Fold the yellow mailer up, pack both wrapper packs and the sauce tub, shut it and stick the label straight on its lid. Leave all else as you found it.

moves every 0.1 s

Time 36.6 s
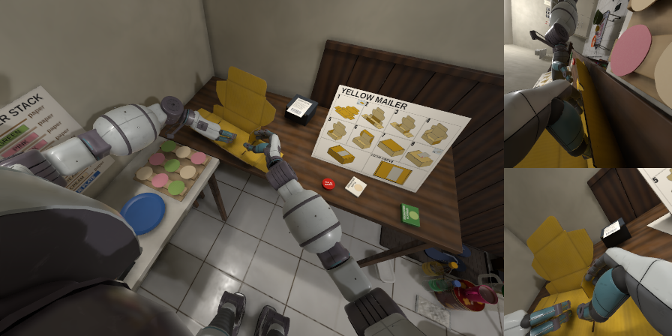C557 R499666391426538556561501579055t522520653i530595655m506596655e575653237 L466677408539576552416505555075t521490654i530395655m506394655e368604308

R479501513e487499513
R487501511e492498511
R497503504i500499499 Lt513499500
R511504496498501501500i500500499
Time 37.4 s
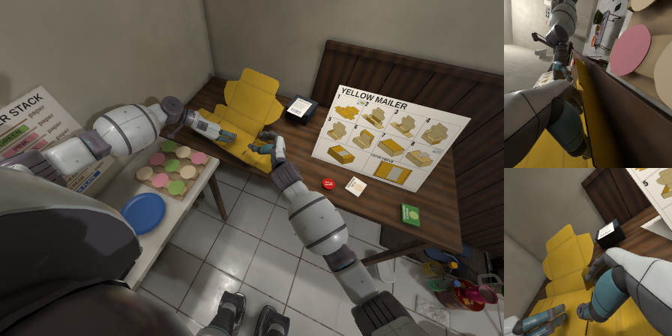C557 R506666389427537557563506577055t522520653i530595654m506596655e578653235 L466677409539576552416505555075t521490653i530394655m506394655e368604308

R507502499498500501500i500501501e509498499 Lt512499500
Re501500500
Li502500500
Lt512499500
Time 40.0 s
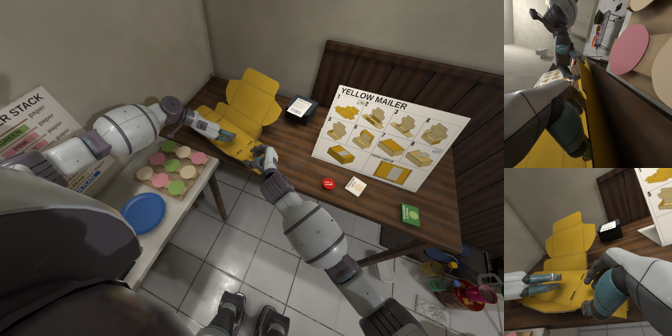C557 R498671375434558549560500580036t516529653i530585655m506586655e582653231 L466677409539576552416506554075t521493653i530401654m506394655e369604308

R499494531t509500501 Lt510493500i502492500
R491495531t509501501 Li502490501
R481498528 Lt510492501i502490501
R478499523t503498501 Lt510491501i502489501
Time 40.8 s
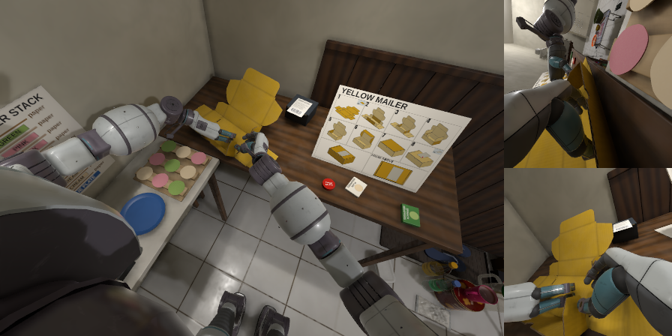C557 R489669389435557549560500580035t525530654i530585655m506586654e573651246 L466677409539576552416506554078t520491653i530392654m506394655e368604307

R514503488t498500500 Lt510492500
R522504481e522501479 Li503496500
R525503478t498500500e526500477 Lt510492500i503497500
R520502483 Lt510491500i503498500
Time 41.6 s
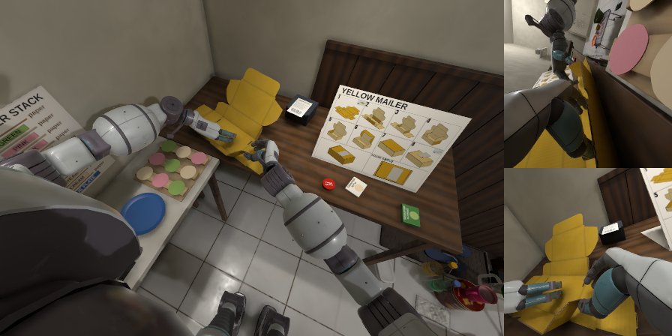C557 R499670380435557550560500580035t522530654i530585655m506586654e583651236 L466677409539576553416506554077t520491653i530392654m506394655e369604307

Li502500501
Le508514496
Li502500501e513524490
Li502500500e517531487
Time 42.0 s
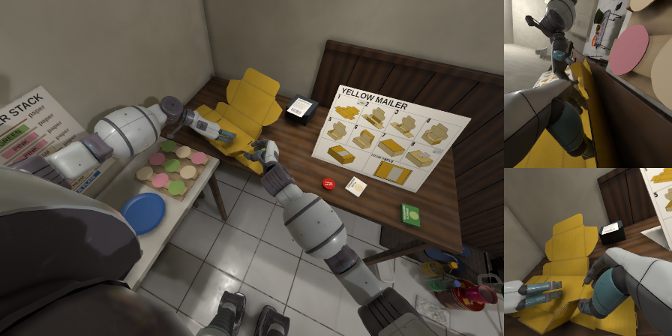C557 R499670380435557550560500580035t522530654i530585655m506586654e583651237 L466677409539576552416506554076t520490654i530393655m506394655e370607306

Lt510490500e519532486
Li502501500e521533486
Le523533487
L504511498e525533487
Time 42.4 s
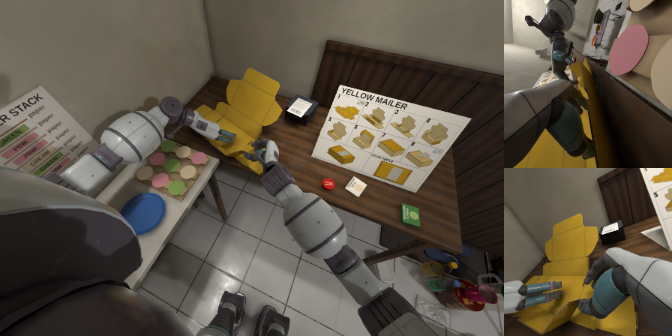C557 R499670380435557549560500580035t522530654i530585655m506586654e583651236 L466677409539576552416506554076t520490653i530393655m506394655e376618300

Le528532487
Lt510490499i503502500e530531488
L503511499e532530489
Le527524491
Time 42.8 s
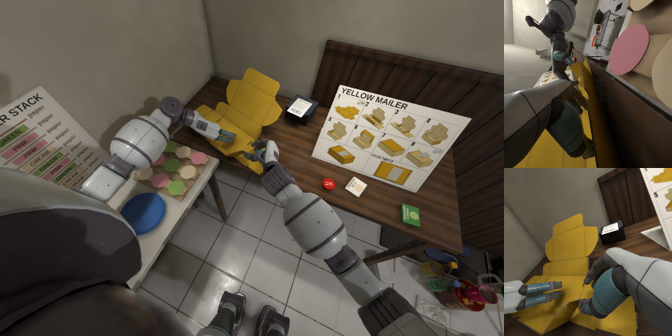C557 R499670380435557549560500580035t522530654i530585655m506586654e583651236 L466677408539576552416506554074t521488653i530394654m506394655e386629295

hold
L502511498t510493500i502501500
hold
R500502501 Lt510494501
Li501502501
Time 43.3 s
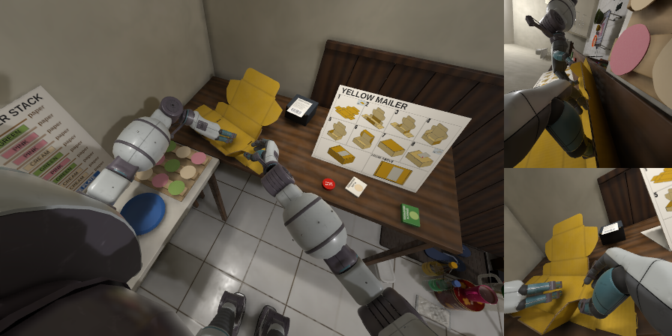C557 R499670380435557550560500580035t522530654i530585655m506586654e583651237 L466677408539576552416506554073t521488653i530394654m506394655e389632294

R503499500t499499500i500501500m500501500 L501508500498501500500t505493501i500503501m500502500
R516488496t499498500i500503500m500502500 L498491509498506500500t502492500i500506500m500506499
R529478492498500499500m500502500 L496472519498510500500t501490500i500509500m500509500
R529478495493502495500e529485508 L494463524493507499500t500489500i500510500m500510500
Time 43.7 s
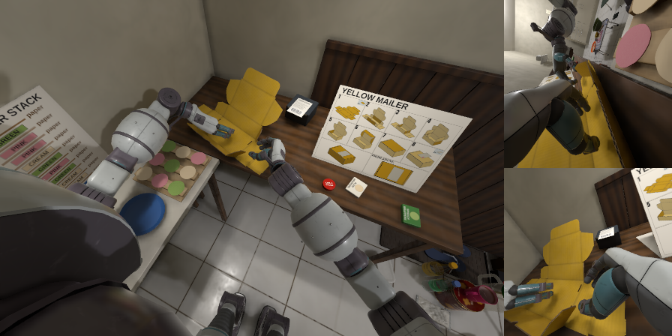C557 R506664377436559549561500579039t521528654i530588655m506588654e588650234 L465670412543576548421507561058t522479653i530401655m506401655e389629298

R518487499488503491500e517484524 L494471519486500499500t499492500i500510500m500511500
R507496502485503488500 L495487512481494499500t500497499i500504499m500502499
R502499503484503487500 L496493509481490499500t501483496i500513497m500507498
R501498504484502487500 L497495507482489499500t499501500i500502500m500502500
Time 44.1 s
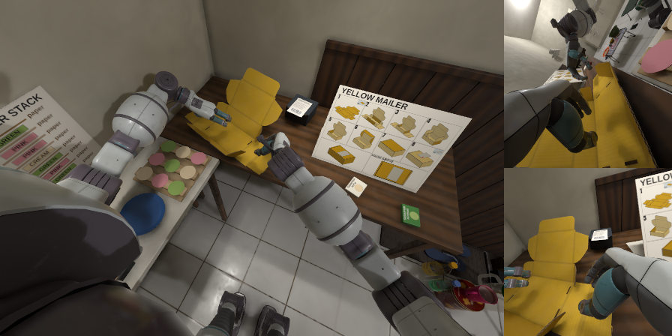C557 R510662378448576539565506576040t521528654i530588655m506588654e592645245 L463664417541585532416522550035t522467651i530413653m506409653e393623310

R502498505483502487500 L498496505483488500500t499501501i500502501m500504501
R503499505483502486500 L499497504483488500500t500498500i500501500m500501500
R502499507483501486500e488483542 L499499504484487500500t502481496i499512498m500506499
R502500509484499487500e489481542 L498499505485486500500t500502500i500499500m500501500
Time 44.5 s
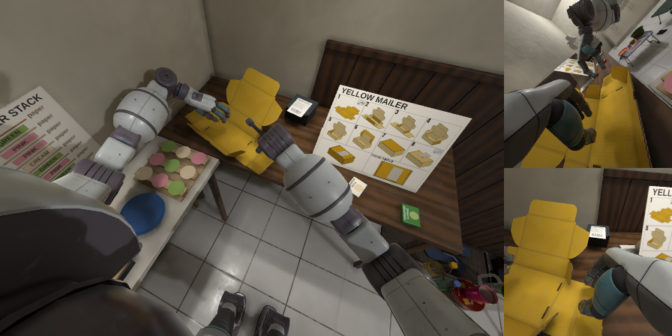C557 R512662379464591521568510573040t521528654i530588655m506588654e587640260 L462663418537591518409531528023t523460651i530419653m506414653e394622313

R504500513484499487500e488479542 L497499505486485501500
R504502515483498487500 L497499506488484502500
R504503518483498488500 L496500507490483503500
R504505520483497488500 L495501508492482504500
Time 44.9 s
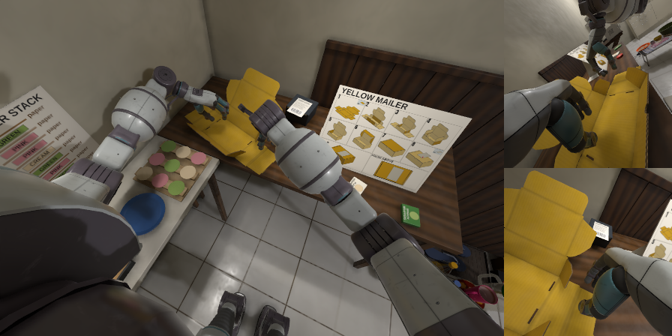C557 R515663385479598499568515572040t521528654i530588655m506588654e581631276 L461662421530595510405530502039t521472653i530412654m506412654e394621313

R504506520485497489500 L493501510495482506500
R502503514490497493500 L492500512497481507500
R501502505 L492500513499481507500
L491501513499481508500
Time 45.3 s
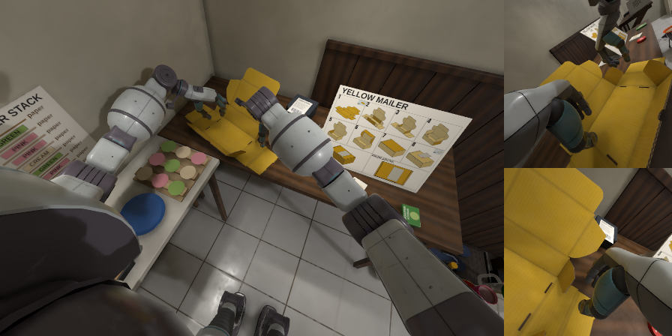C557 R516665389488598487567518572040t521528654i530588655m506588654e576625286 L457663425518598512405521475040t521472653i530412654m506412654e390621310

L491500515499482509500
L490500518499482509500
L489502520499482509500
L488502522497482509500
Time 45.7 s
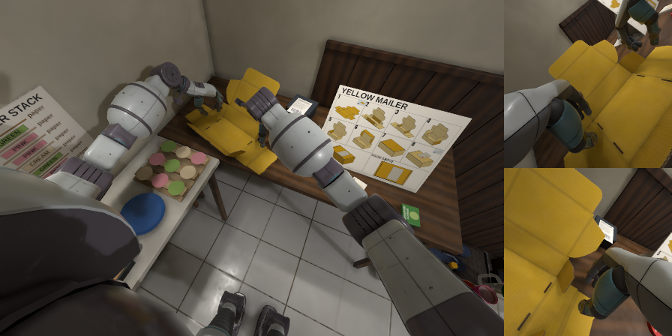C557 R516665389488598487567518572040t521528654i530588655m506588654e576625286 L452663433503599512413508452040t521472653i530412654m506412654e389619312

L488501525496482509500
L489502531493483509500
L490506537490484508500
L493508542487486506500
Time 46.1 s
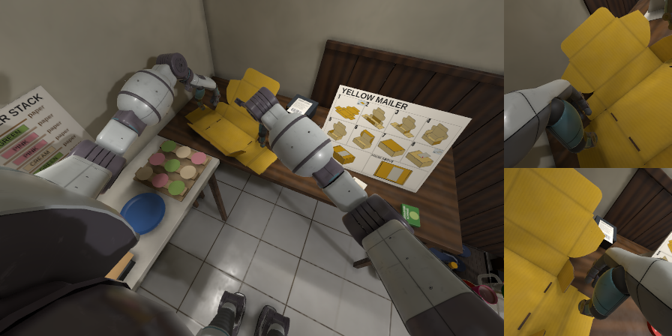C557 R516664389488598487567517572040t521528654i530588655m506588654e576625287 L447664446491600499426492433040t521472653i530412654m506412654e396614322

L494509542486488504500
L497506529491493503500
L499502512
hold
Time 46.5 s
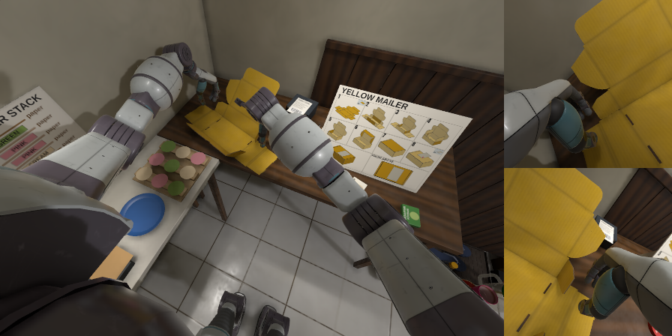C557 R516665389488598487567518572040t521528654i530588655m506588654e575625286 L446666454488598487433482428040t521472653i530412654m506412654e409605335

hold
L499500500500500500500
hold
hold
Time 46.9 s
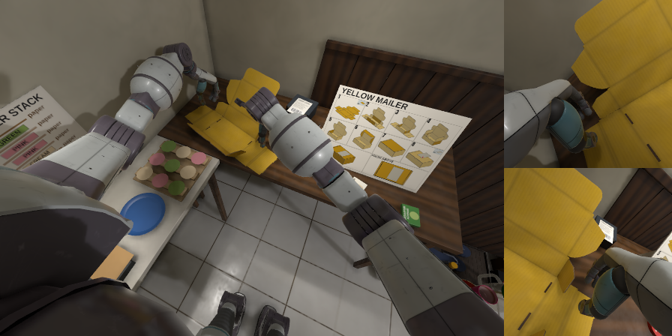C557 R516665389488598487567518572040t521528654i530588655m506588654e576625286 L446666454488598487433483428040t521472653i530412654m506412654e410606335

hold
hold
R500498498
L500500500
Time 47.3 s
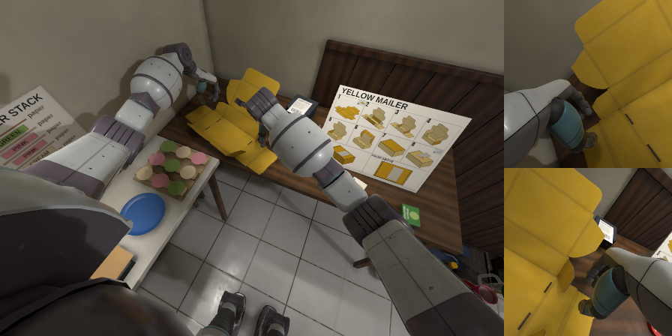C557 R516664389488598487567518572040t521528654i530588655m506588654e576625286 L446666454488598487433483428040t521472653i530412654m506412654e410606336

hold
hold
R500518498 L499517498
R499532496e499508491 L498532497
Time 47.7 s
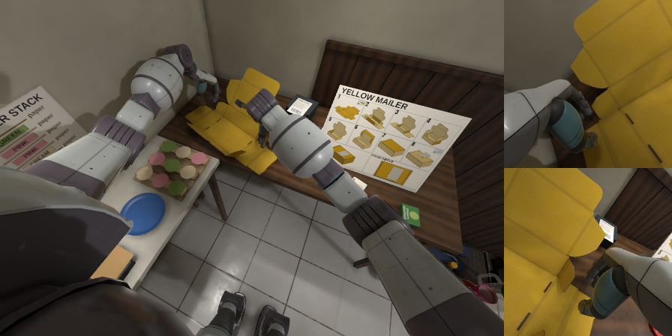C557 R516668388488598487567518572040t521528654i530588655m506588654e576625286 L446670454488598487433483428040t521472653i530412654m506412654e410606336

R499534495e499509491 L498534496
R500519498e500505495 L499517500
R498507497 L498505498
R497504493 L496504491
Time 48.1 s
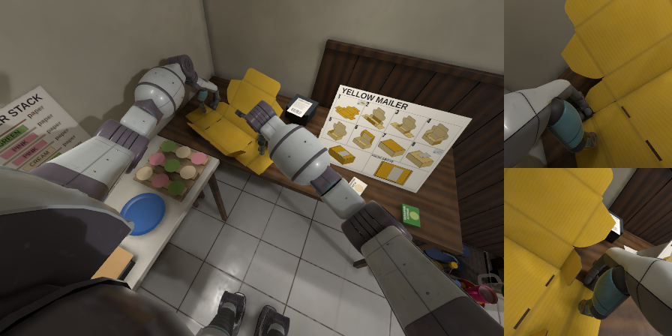C557 R515676387488598487567518572040t521528654i530588655m506588654e575628283 L445677453488598487433483428040t521472653i530412654m506412654e412608334

R501501490500498500500 L496501483500498500500
R508500489500497500500 L500500477500496500500
R514501487500496500500 L505501474500496500500
R516500487500496500500 L510501474500496500500
